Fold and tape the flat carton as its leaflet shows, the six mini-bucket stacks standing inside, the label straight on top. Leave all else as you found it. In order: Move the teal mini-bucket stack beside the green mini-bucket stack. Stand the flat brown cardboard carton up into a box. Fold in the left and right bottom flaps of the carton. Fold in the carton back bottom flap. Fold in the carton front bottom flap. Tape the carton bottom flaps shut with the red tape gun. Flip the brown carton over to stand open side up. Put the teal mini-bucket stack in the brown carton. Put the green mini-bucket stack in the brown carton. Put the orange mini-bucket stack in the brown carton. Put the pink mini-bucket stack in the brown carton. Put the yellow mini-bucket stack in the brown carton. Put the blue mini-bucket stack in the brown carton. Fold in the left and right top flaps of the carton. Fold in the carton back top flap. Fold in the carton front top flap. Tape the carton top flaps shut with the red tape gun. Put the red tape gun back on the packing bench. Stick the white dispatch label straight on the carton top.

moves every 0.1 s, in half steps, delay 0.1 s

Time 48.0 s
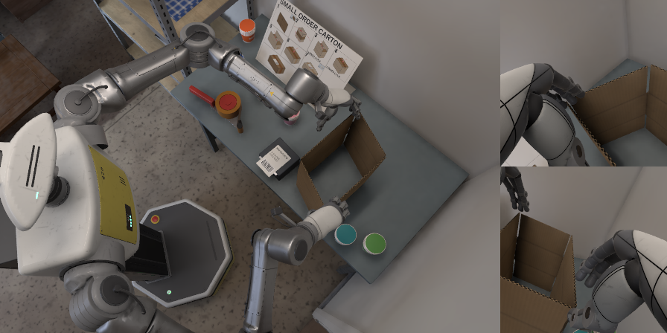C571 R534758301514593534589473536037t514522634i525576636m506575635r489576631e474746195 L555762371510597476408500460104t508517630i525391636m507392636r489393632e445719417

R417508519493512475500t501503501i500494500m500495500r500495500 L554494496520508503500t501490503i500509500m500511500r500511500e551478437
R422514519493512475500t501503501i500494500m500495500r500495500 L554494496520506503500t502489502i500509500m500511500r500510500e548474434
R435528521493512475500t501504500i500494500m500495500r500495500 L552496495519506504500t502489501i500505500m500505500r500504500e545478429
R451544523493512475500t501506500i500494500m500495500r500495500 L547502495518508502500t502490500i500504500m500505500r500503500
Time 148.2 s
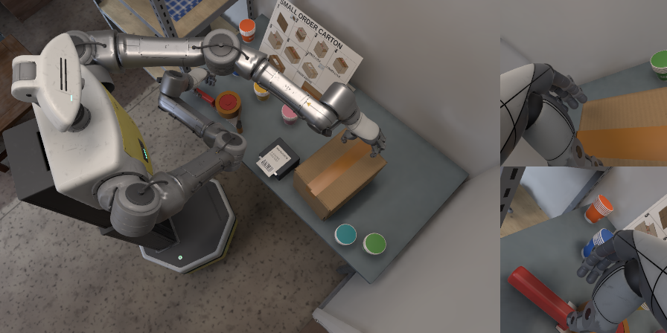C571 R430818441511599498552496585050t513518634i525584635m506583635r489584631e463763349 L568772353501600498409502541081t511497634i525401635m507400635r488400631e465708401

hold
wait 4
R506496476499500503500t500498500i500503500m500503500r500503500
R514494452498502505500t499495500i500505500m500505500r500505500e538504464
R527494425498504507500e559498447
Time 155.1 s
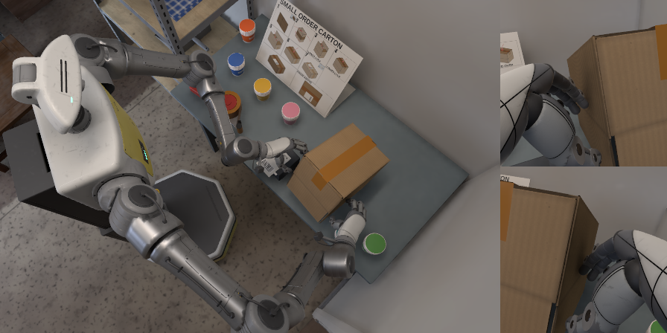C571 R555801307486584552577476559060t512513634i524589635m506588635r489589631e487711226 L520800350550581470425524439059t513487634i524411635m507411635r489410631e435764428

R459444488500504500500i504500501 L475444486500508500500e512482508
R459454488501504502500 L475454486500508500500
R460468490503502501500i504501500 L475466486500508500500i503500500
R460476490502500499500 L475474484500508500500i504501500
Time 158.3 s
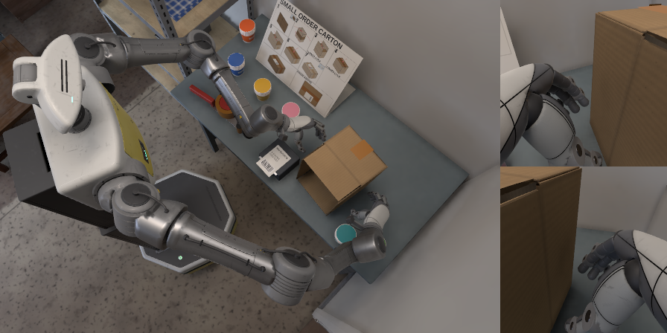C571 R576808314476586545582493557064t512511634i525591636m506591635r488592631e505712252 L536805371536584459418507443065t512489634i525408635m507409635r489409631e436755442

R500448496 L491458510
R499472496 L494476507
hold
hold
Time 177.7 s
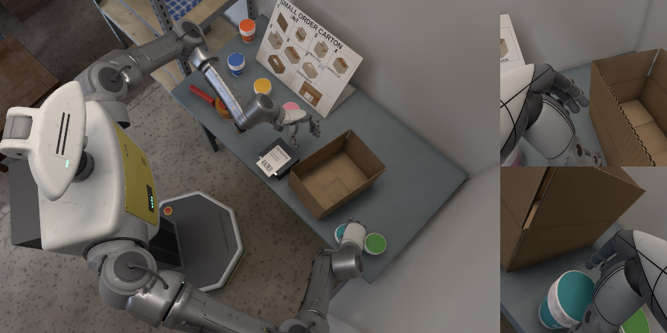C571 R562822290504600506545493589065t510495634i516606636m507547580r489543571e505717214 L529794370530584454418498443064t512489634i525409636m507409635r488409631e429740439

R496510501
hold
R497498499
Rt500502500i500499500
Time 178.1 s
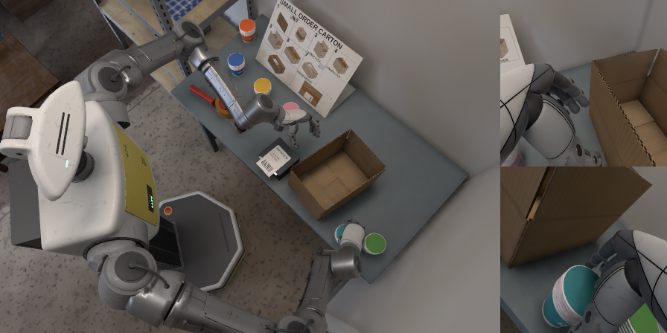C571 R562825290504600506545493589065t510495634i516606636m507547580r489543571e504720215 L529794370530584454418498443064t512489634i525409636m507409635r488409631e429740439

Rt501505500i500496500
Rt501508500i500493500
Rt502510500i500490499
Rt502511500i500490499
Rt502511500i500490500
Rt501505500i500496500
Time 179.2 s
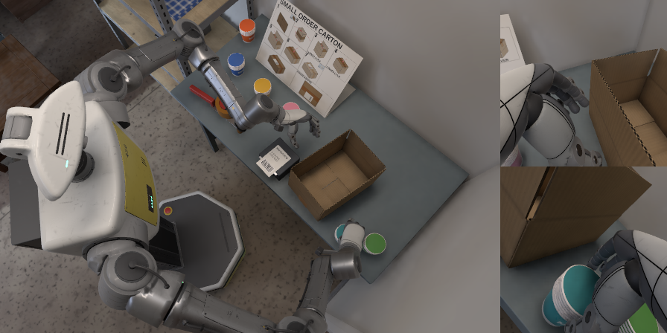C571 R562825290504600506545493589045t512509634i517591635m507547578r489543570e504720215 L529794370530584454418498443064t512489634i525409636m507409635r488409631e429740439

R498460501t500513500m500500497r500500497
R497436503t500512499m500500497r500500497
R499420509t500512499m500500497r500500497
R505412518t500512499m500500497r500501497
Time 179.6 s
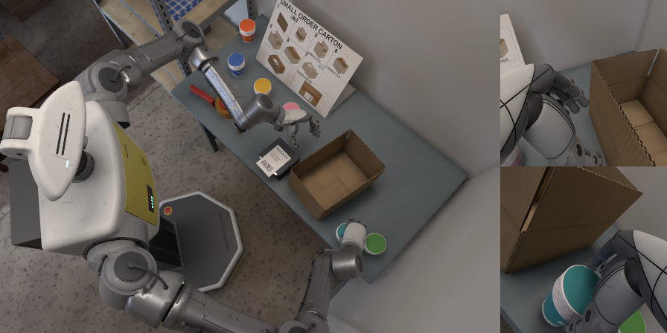C571 R562817290504600506545493589043t512510634i516591636m507547574r489543566e505714212 L529794370529584454418498443064t512489634i525409636m507409635r488409631e429740439

R509410529t500512499m500500497r500501497
R513408538t500512499m500500497r500501497
R517408543t500512499m500501497r500501498
R517408545t500512499i501488499
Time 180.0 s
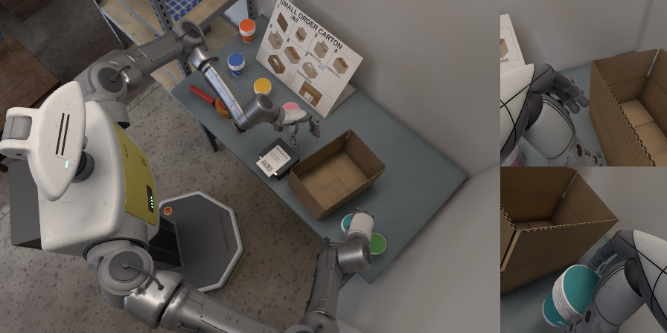C571 R564799296504600506545493589043t512510634i516591636m507547570r489544562e509699213 L529794370530584454418498443064t512489634i525409636m507409635r488409631e429740439

R517408545t500512499m500501498r500502499
R515408546t500512499m500501499
R512412549t500512500
R503424559t500512500
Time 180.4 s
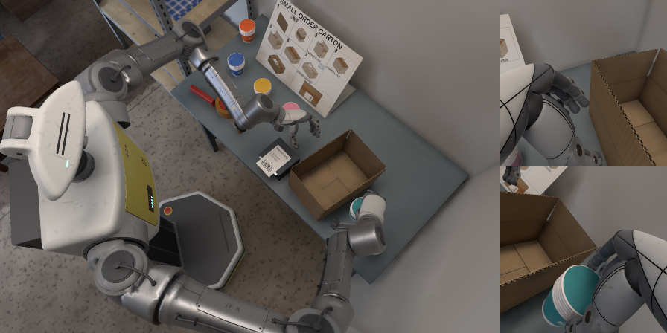C571 R569779305504600506545493589044t512509634i516591635m507548568r489546561e513680222 L529794370530584454418498443064t512489634i525409636m507409635r488409631e429740439

R494438569t500512500
R484456581t500513500
R476468588t500513499
R474480594t500513499
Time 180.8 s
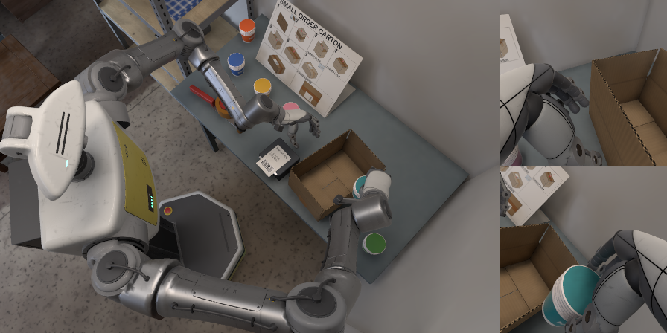C571 R569766320504600506545493589044t512509634i516591635m507549568r489546561e514668234 L529794370530584454418498443064t512489634i525409636m507409635r488409631e429740439

R478490594t500513499
R487506593t500512500
R494518590t500512500
R498524574t500512500
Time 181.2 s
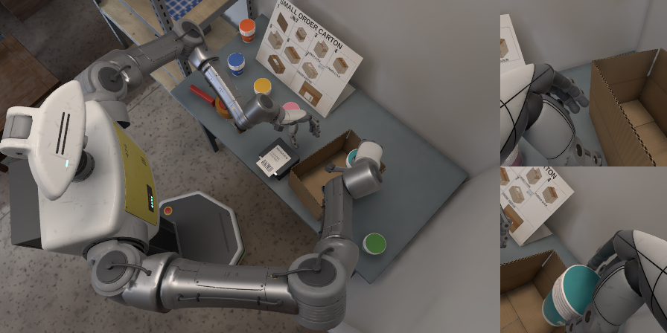C571 R565764340504600505545494589044t512509634i516591635m507549568r489546561e516671247 L529794370530584454418498443064t512489634i525409636m507409635r488409631e429740439

R499520554t500513499e501520564
R499510524t500513499e500510539
R498500505t500513499e499506515
Rt500512499e501506508
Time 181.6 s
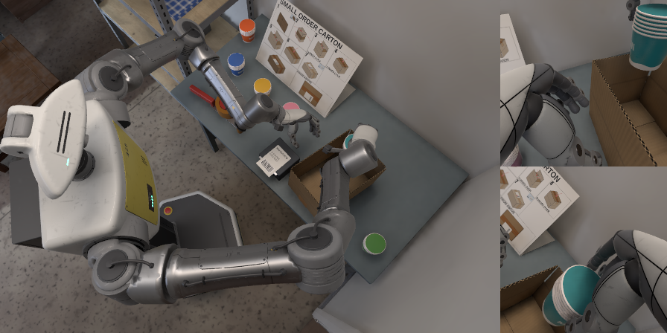C571 R565768353504600505545494589044t512510634i516591635m507549568r489546561e517674259 L529794370530584454418498443064t512489634i525409636m507409635r488409631e429740439

Rt500512499
R499502496t500512499
R497518503t500512500
R496538512t500512500
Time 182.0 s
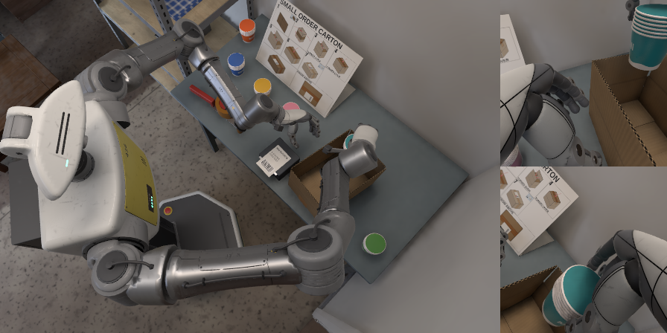C571 R565769353504600506545493589044t512509634i516591635m507549568r489546561e517675259 L529794370530584454418498443064t512489634i525409636m507409635r488409631e429740439

R495564521t500512500
R495582526t500513499
R496592523t500513499
R498594518t500513499
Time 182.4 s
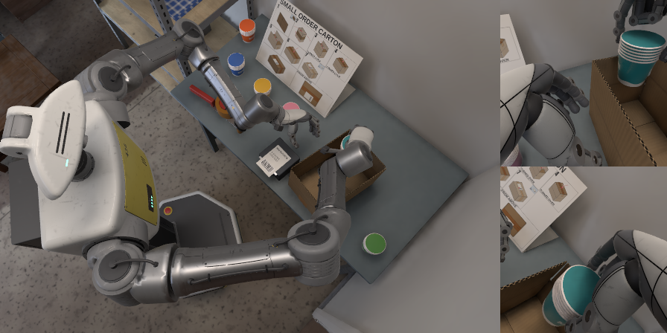C571 R565781357503600505545494589044t512509634i516591635m507549568r489546561e517687264 L529794370530584454418498443064t512489634i525409636m507409635r488409631e429740439

R498590511t500512499
R497586508t500512499
R496578501t500512500
R497574499t500512500
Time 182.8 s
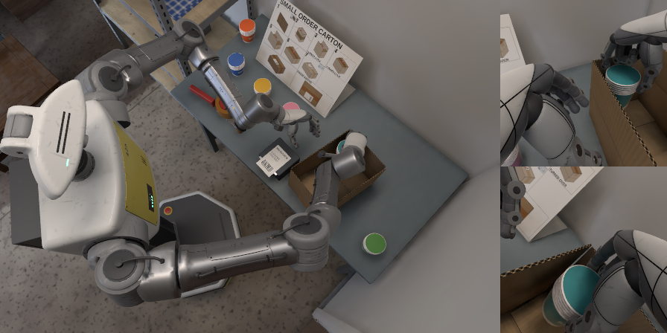C571 R565801361503600505545494589044t512509634i516591635m507549568r489546561e514705271 L529794370530584454418498443064t512489634i525409636m507409635r488409631e429740439

R497568497t500512500
R497562497t500513499
R499550496t500513499
R497534497t500513499
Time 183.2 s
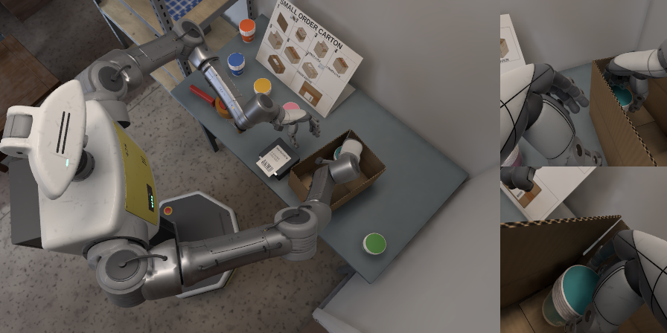C571 R565817361503600506545493589044t512509634i516591635m507549568r489546561e510716277 L529794370530584454418498443064t512489634i525409636m507409635r488409631e429740439

R495520498t500512499
R494512496t500509500i501491500
R494504496t500503500i500497500
Rt500499500i500501500
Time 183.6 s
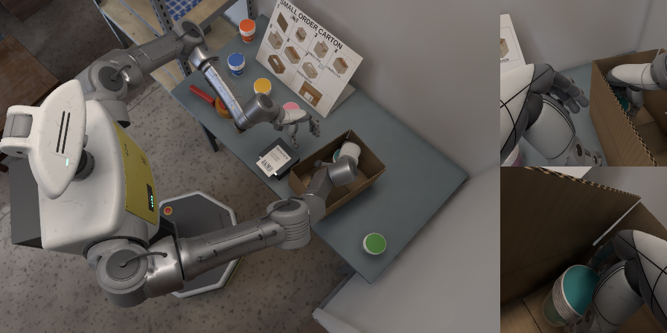C571 R565823361504600506545493589044t512509634i516591635m507549568r489546561e506720283 L529794370530584454418498443064t512489634i525409636m507409635r488409631e429740439

R493498494
Ri500501500
Rt500499500i500501500
Rt500497500i500503500
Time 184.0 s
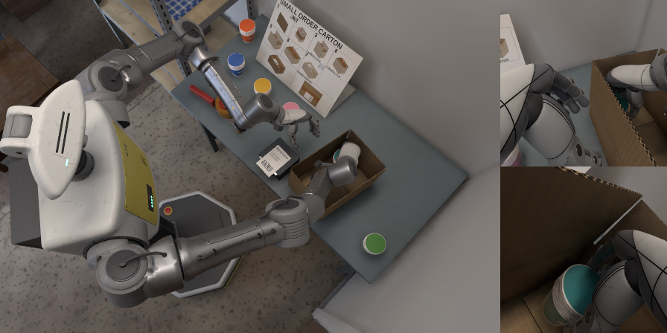C571 R565823361504600506545493589047t512508634i516593635m507549568r489546561e506720284 L529794370530584454418498443064t512489634i525409636m507409635r488409631e429740439

Rt499496500i500504500
Rm500500501
Rt500499500i500504500m500499502r500499502
Rt500501500
Ri500503500
Rm500500501
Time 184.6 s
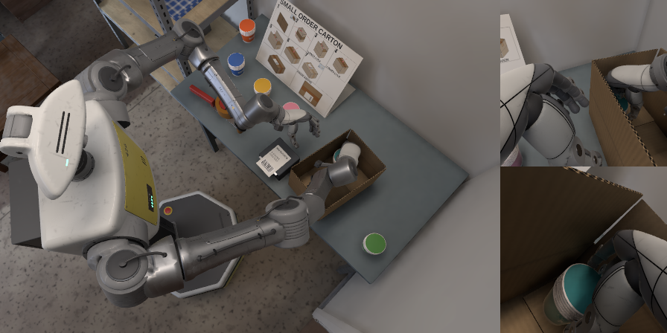C571 R565823361504600506545493589052t511505634i516598636m507548570r489545562e506721284 L529794370530584454418498443064t512489634i525409636m507409635r488409631e429740439

hold
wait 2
R493482494
R493466494
R493448494
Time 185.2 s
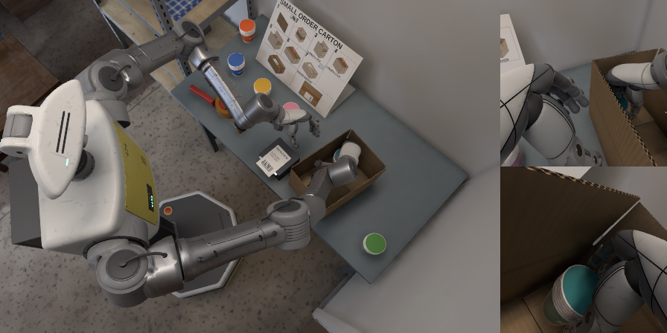C571 R566821361504600506545493589052t511505634i516599636m507548570r489545562e507720283 L529794370530584454418498443064t512489634i525409636m507409635r488409631e429740439

R492432495i500500499
R491414493m500500502r500500502
R490402491
R491396488i500500501m500500501e525406475
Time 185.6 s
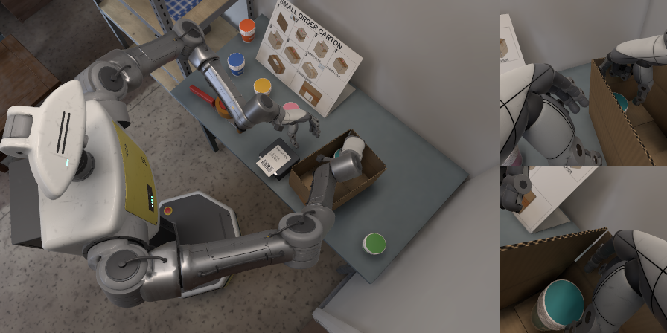C571 R566806360505600506545493589052t511505634i517598635m507548571r489545563e512713272 L529794370530584454418498443064t512489634i525409636m507409635r488409631e429740439

R491398488i500500501m500499504r500499503e520402484
R493416488t500499500m500499505r500498505
R493440488t500498500i500501500m500500506
R498460473499506503500t499494500i500504500m500500505r500499504
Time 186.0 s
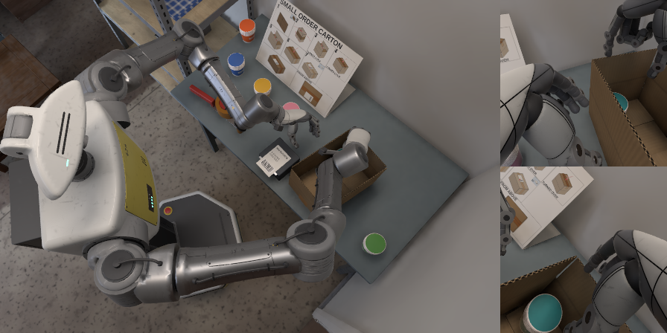C571 R565787359505600506545492589052t511505634i517599636m507547576r489544568e517696265 L529794370530584454418498443064t512489634i525409636m507409635r488409631e429740439

R504476454497514503500t499491500i500508500
R511478427496522506500r500500502
R516472408496530506500
R517474399494534507500e500474434 Le504498499
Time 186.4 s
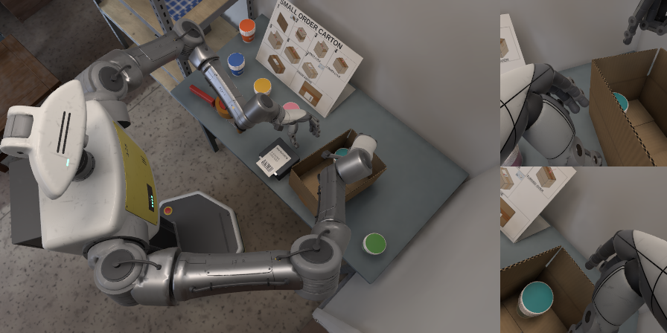C571 R568780348503600503556496582065t510496634i516607636m507547580r489543571e518690256 L529794370530584454418498443064t512489634i525409636m507409635r488409631e429740439

R517480399494532507500e497472443
R520496402496528506500e492488447
R523516403496526506500e495504453
R523534405496524506500e494514462
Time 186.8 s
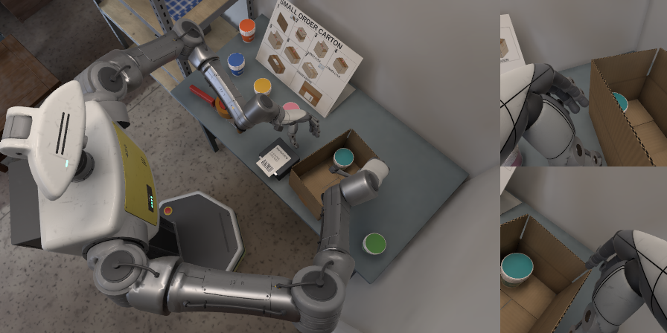C571 R572778326499600500574500568065t510495634i516607636m507547580r489543571e517686240 L529794370530584454418498443064t512489634i525409636m507409635r488409631e429740439

R524540407495522504500
R524544407497522503500
R524544407497522503500
R524550412497520503500
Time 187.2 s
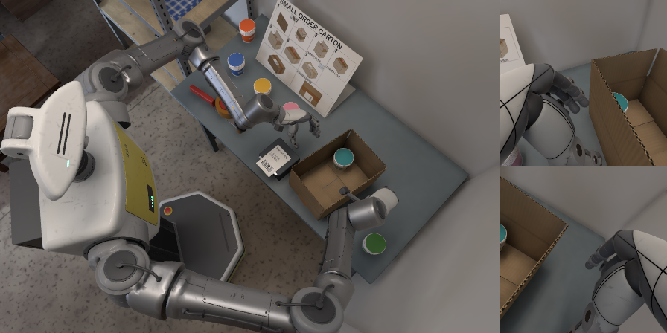C571 R578787306495600498584505554065t510495634i516607636m507547580r489543571e515691230 L529794370530584454418498443064t512489634i525409636m507409635r488409631e429740439

R525554415496516501500e492530486
R524560422498510501500
R525564430
R519558443
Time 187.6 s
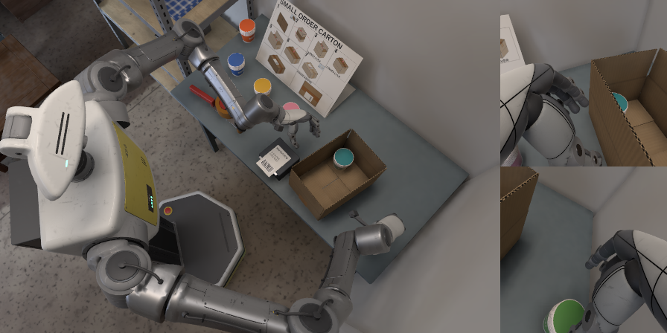C571 R584800289493600497589507545065t510495634i516607636m507547580r489543571e513697225 L529794370530584454418498443064t512489634i525409636m507409635r488409631e429739439

R513540461
R505520479499500498500
hold
hold
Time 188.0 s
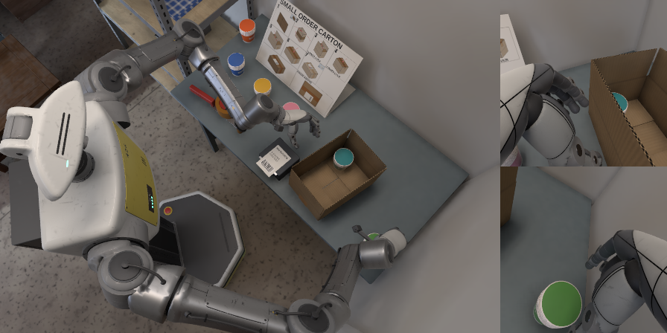C571 R587808281493600497589507545065t510495634i516607636m507547580r489543571e512704224 L529794370530584454418498443064t512489634i525409636m507409635r488409631e429740439

hold
R496516501
R494534500
R492548501
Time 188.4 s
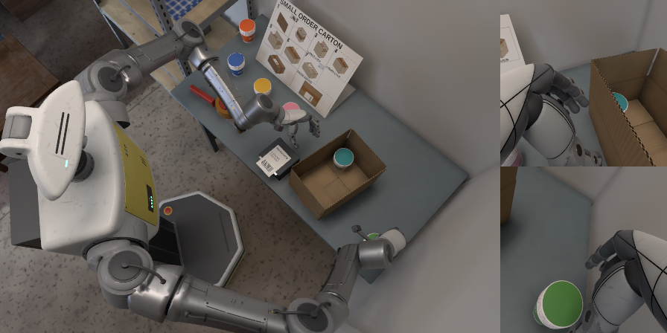C571 R587810282494600497589507545065t510495634i516607636m507547580r489543571e512705224 L529794370530584454418498443064t512489634i525409636m507409635r488409631e429740439

R494550500
R496548500
R496540500
R497532499
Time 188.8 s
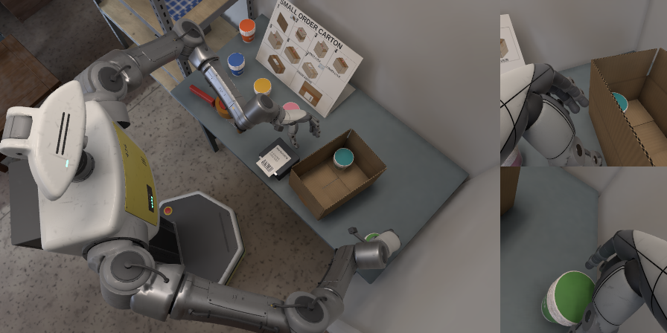C571 R586821282493600497589507545065t510495634i516607636m507547580r489543571e511714228 L529794370530584454418498443064t512489634i525409636m507409635r488409631e429740439

R497522499
R496510500
hold
hold
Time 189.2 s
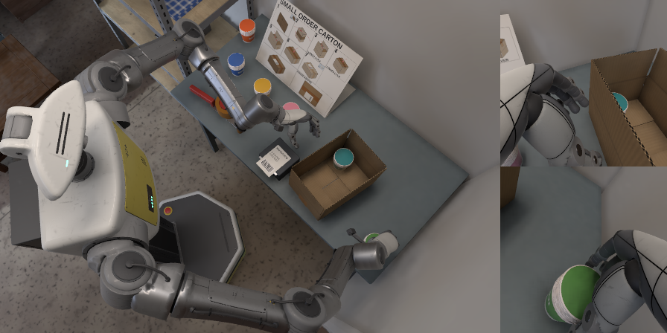C571 R586825282494600497589507545065t510495634i516607636m507547580r489543571e510719230 L529794370530584454418498443064t512489634i525409636m507409635r488409631e429740439

Rt500501500i500499500
Rt501505500i500495500
Rt501508500i500492500
Rt502510500i500490500
Rt502510500i500490500
Rt502510500i500489500
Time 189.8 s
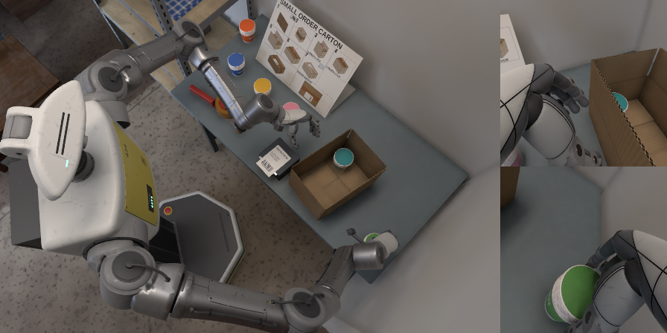C571 R586825282494600497589507545054t511503634i517598636m507547580r489543571e510719230 L529794370530584454418498443064t512489634i525409636m507409635r488409631e429740439

Rt500503500i500497500
Rt500506500i500494500m500500498r500500498
Rt500511500i500490500m500500496r500500497
Rt500511500r500500497
R497494499t500512500i501489500m500500497r500500497
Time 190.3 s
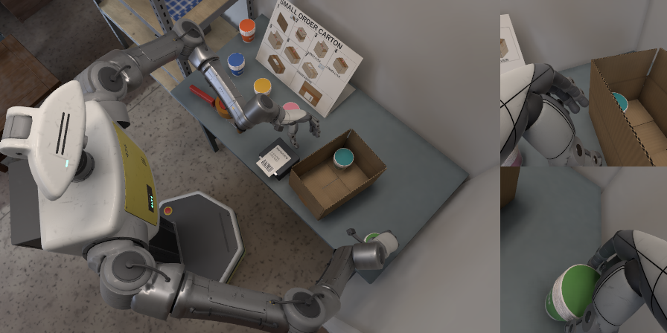C571 R586825282494600497589507545045t512509634i516592636m507547578r489543570e510719230 L529794370530584454418498443064t512489634i525409636m507409635r488409631e429740439

R497480499t500511499m500500497r500500497
R496460501t500511499m500500497r500500497e511466496
R493436505t500511499m500500497r500500497e515446490
R492418507t500510499m500500497r500501497
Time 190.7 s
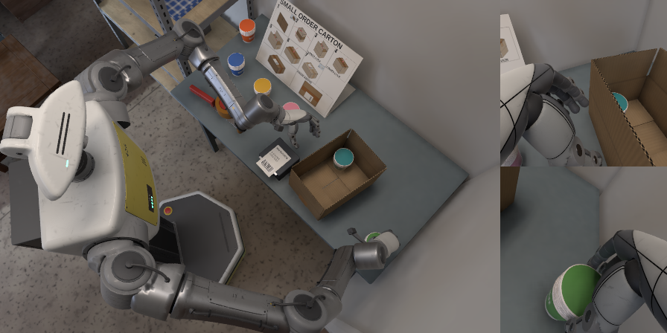C571 R587821282494600497589507545043t512510634i517592636m507547574r489544566e510716228 L529794370529584454418498443064t512489634i525409636m507409635r488409631e429740439

R485412521500494500500t500510500m500500497r500501497
R477412535500488500500t499510500m500500497r500501497
R472412545499484503500t499510500m500501497r500501498
R471412552499482503500t500511499
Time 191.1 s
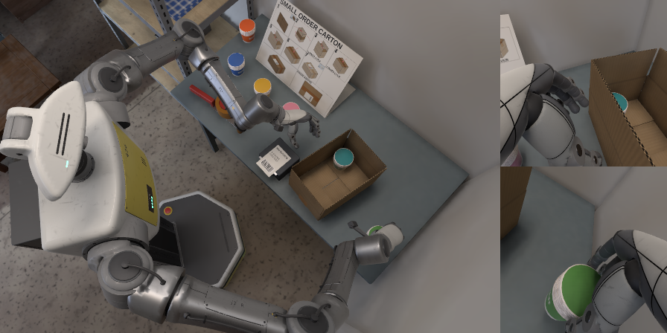C571 R584804286495600497587506549044t512510634i517592636m507547570r489545562e512702223 L529794370530584454418498443064t512489634i525409636m507409635r488409631e429740439

R469412553501482502500t500511499r500502499e512420519
R468412555501482502500t500511499m500501499
R468416555499482503500t499511499i500489499
R467418558498482501500t499511500
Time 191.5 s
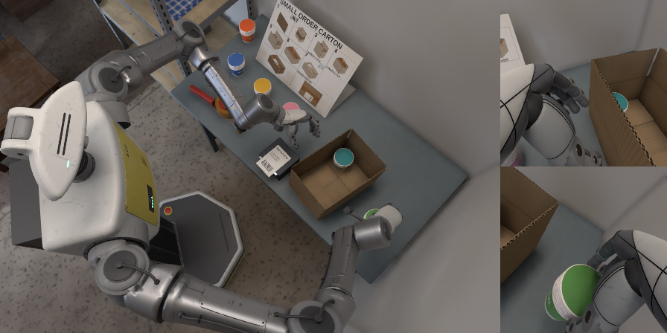C571 R578785297495600496580506559044t512510634i517592636m507548568r489546561e514686224 L529794370529584454418498443064t512489634i525409636m507409635r488409631e429740439

R462428564500482500500t499511500
R457438572501480502500t500511500
R453450578499478503500t500512500e507450557
R453458583498478501500t500512500e508462559
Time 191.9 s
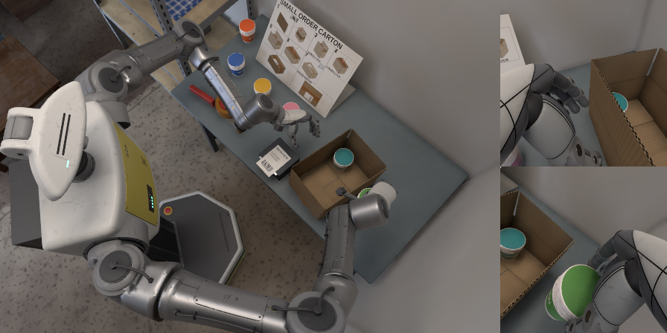C571 R571770311496600495571506570045t512509634i516591635m507549568r489547560e514674229 L529794370530584454418498443064t512489634i525409636m507409635r488409631e429740439

R451470585500482500500t500511500e508478559
R451486585501486502500t500511499e509494561
R451504583501490502500t500511499e510514560
R452516581t499511499e510528560
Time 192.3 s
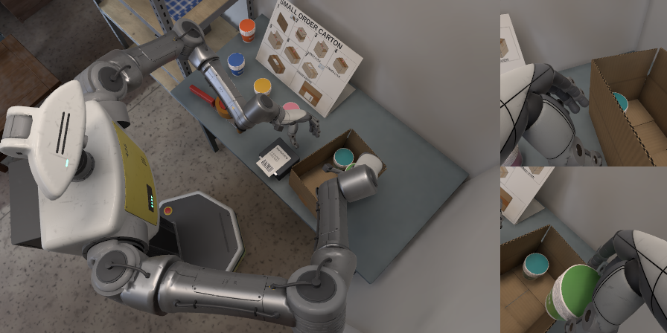C571 R561764329496600494561507579045t512510634i516591635m507549568r489547560e515668241 L529794370530584454418498443064t512489634i525409636m507409635r488409631e429740439

R459520567t499511500e509534550
R471516548t499511500e505528536
R483508524t499511500e503516525
Rt499512499e501508508
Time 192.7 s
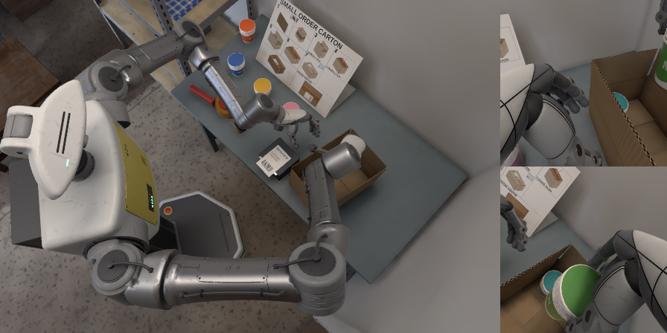C571 R553768344495600494559508580045t512509634i516591635m507549568r489547560e517673251 L529794370530584454418498443064t512489634i525409636m507409635r488409631e429740439

Rt499512499
Rt499511499
Rt499511499i501489500
Rt499511499
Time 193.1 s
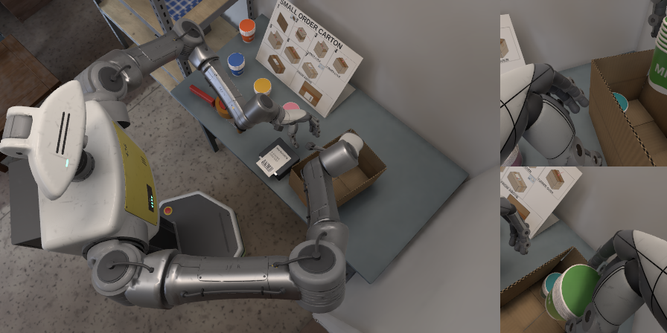C571 R552768345496600494560507580045t512510634i516592635m507549568r489547560e517674251 L529794370530584454418498443064t512489634i525409636m507409635r488409631e429740439

R499500496t499511500
Rt499511500
Rt499511500
Rt499511499
Rt499511499
Rt499511499
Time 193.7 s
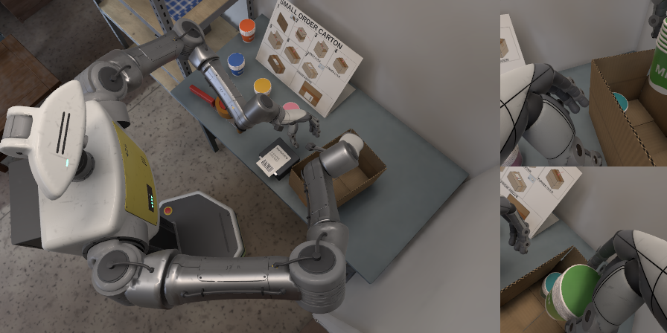C571 R552769344496600494559507580045t512510634i517592636m507549568r489547560e517674251 L529794370530584454418498443064t512489634i525409636m507409635r488409631e429740439

R496508500t499511499
R493528505t499511500
R488552513499502498500t499511500
R485574521t499511500e504570528
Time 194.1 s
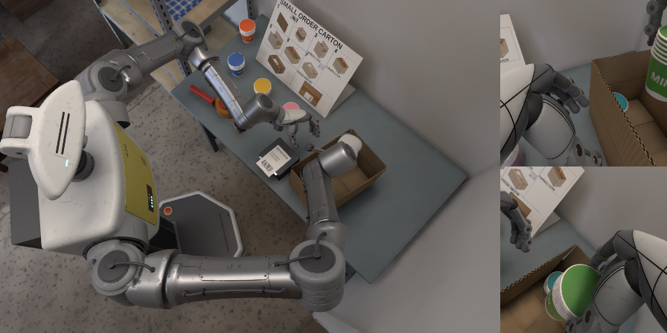C571 R552773345496600494560507580045t512510634i517591636m507549568r489547560e517677252 L529794370530584454418498443064t512489634i525409636m507409635r488409631e429740439

R486590518502502499500t499511499e501580532
R486596514502502499500t499511499e497588525
R489594511t499511499
R492590507t499511499
